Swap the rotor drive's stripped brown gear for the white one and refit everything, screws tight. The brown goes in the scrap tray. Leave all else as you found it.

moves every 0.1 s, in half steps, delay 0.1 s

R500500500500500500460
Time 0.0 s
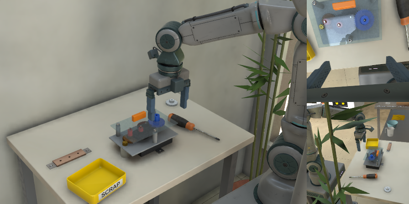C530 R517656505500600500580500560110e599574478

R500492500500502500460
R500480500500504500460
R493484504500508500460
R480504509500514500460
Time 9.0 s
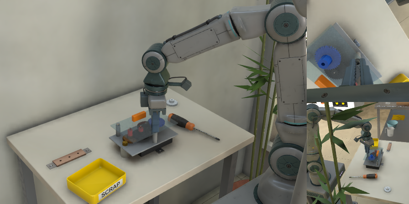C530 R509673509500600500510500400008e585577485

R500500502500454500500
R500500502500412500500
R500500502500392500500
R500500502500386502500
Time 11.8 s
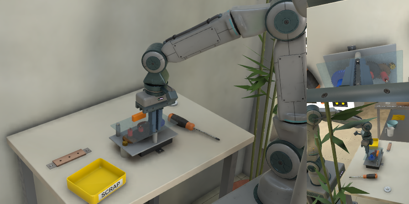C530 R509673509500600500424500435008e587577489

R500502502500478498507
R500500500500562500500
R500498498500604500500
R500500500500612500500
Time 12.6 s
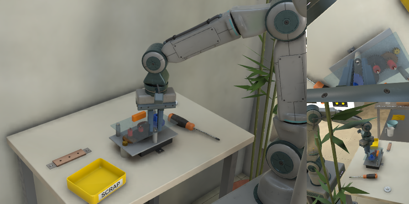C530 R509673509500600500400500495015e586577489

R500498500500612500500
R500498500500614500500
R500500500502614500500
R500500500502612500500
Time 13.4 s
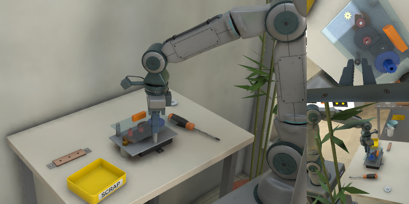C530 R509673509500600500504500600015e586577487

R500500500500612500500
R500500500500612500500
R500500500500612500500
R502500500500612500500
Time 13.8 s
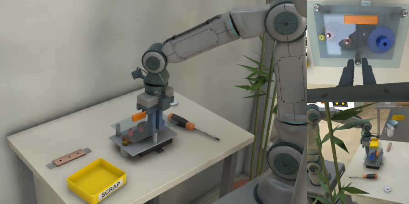C530 R509673509500600500577500564015e586577486

R500500500500614500500
R500500500500614500500
R500500500500612498500
R500500500500612498500
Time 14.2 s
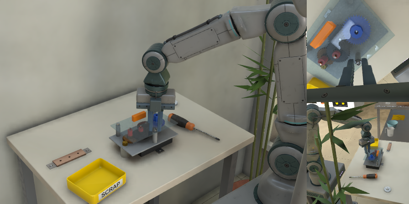C530 R509673509500600500599500486015e586577486

R500500500502612500500
R500500500502614500500
R500498500500614500500
R500500502500606500500
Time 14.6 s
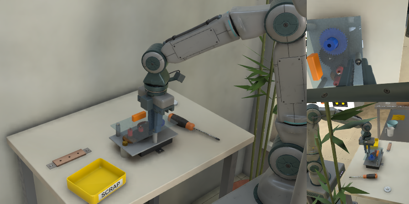C530 R509673509500600500557500418015e585577485

R500500500500566500500
R500500500500524500500
hold
hold
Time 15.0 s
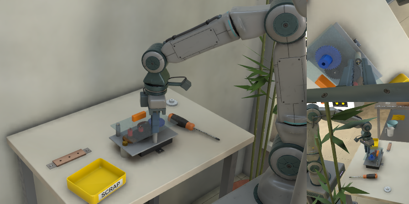C530 R509673509500600500509500400015e585577485

R502500500500454500485
R502500500500408500500
R500500500500388500500
R500500502500386500500
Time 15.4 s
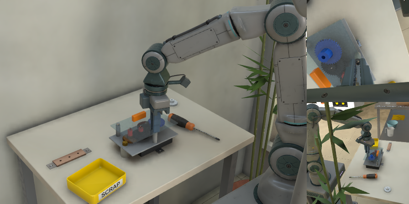C530 R509673509500600500541500409008e585577485

R500500502500386500500
R500500502500388500500
R499500502498388500500
R499500502498388500500
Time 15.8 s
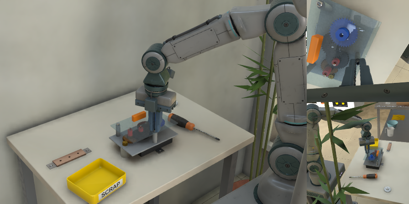C530 R509673509501600500595500469008e586577486

R499500502500388502500
R499500502500386502500
R499500502500386500500
R499500502500388500500
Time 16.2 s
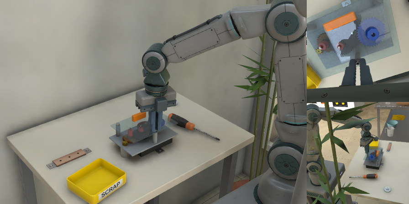C530 R509673509500600500587500550008e586577486

R499500502500388502500
R499500502500388502500
R498500500500386500500
R498500500500386500500
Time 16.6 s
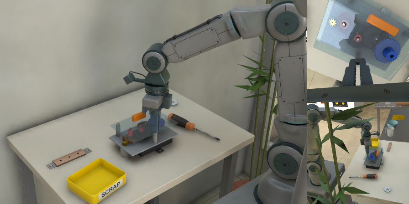C530 R509673509500600500522500598008e586577487

R498500500498388500500
R498500500498388500500
R498500500500388502500
R498500500500386502500
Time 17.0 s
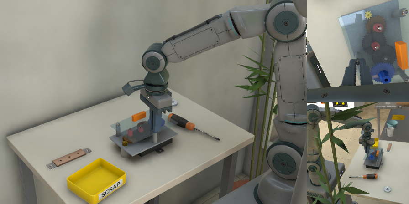C530 R509673509501600499443501582008e586577488

R498500500498386500500
R498500500498388500500
R498500500500388500500
R498500500500386502500
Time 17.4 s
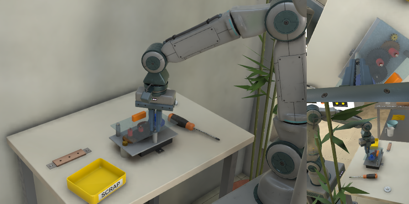C530 R509673509501600499401501513008e586577488

R498500500498386500500
R498500500498388500500
R498502500498388500500
R498502500500402502510e505500511
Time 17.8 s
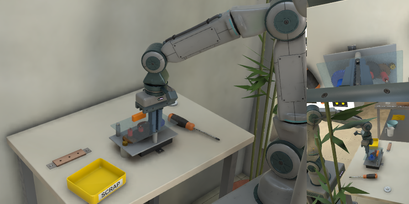C530 R509673509501600500424501435008e586577489

R498502500500480502507
R500502500500564500500
R502500500500604500500
R500498500500612500500
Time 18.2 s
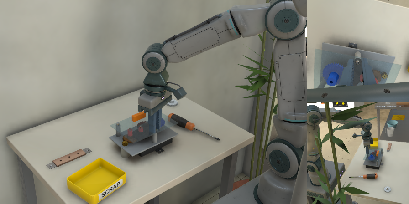C530 R509673509500600500437500423015e587577491

R500500500500614500500
R500500500502614500500
R502500500502612500500
R500500500500612500500
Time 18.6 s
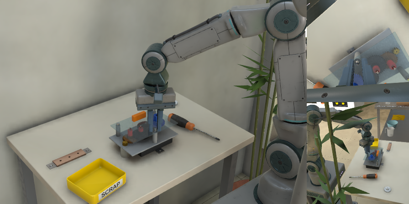C530 R509673509500600500400500495015e586577489

R500500500500612500500
R500500500500612500500
R500498500502614500500
R500498500502614500500
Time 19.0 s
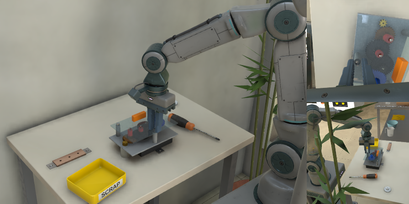C530 R509673509500600500429500570015e586577488

R500500500500612500500
R500500500500612500500
R500500500500612500500
R500500500500614500500
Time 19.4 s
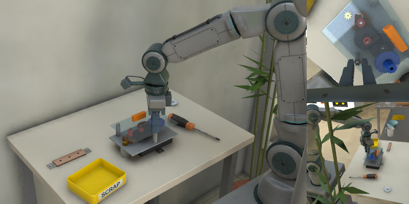C530 R509673509500600500504500600015e586577487

R500500500500614500500
R500500500500612500500
R500500500500612500500
R502500500500612500500
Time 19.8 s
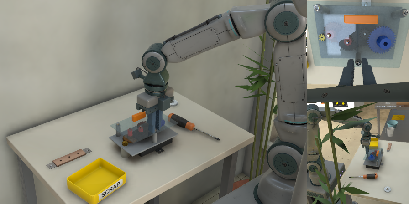C530 R508673509500600500577500564015e586577487

R500500500500612500500
R500500500500614500500
R500500500500614498500
R500500500500612498500
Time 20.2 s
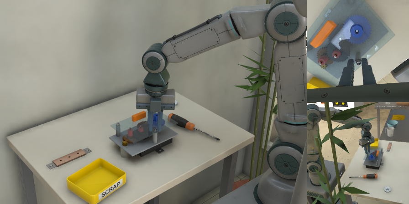C530 R509673509500600500599500486015e586577486

R500500500502612500500
R500500500502614500500
R500498500500614500500
R500500502500604500500
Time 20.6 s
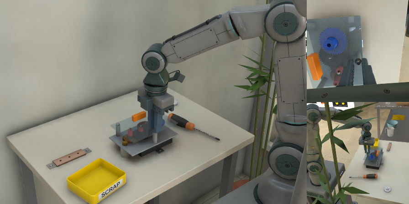C530 R509673509500600500557500418015e585577486

R500500500500566500500
hold
R500500500500504500500
hold
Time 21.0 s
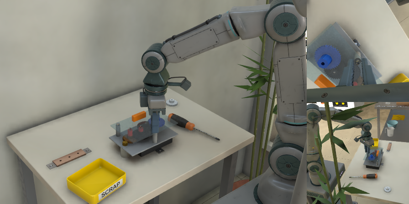C530 R508673509500600500510500400015e585577485

hold
R500500502500454500485
R500500502500406500500
R500500502500388500500
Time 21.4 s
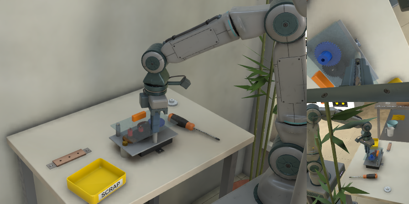C530 R509673509500600500531500405008e585577485

R500500502500388502500
R500500502500386502500
R500500502500386500500
R500500502500386500500
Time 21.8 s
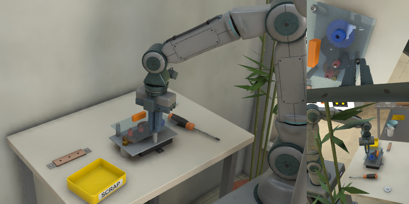C530 R509673509500600500591500459008e586577486

R499500502500386500500
R499500502500388500500
R499500502500388500500
R499500502499386502500
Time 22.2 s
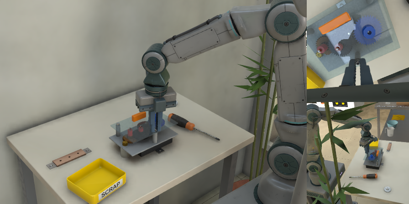C530 R509673509501600500592499540008e586577486

R499500502499386502500
R497500503500386502500
R497500503500386500500
R496500501500386500500
